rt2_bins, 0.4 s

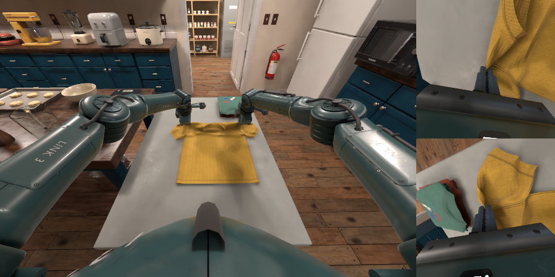R 715 -176 846, 44 -1 -90, -90 -3 -44, 3. L 711 108 844, 43 1 -90, -90 -1 -43, 4. Base. Head 0 44. Camera 112 0 1304, 72 0 -70, 0 -100 0

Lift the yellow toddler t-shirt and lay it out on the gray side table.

0 129 128 127 128 127 129 255 130 128 127 128 127 128 255 128 128 128 128 128
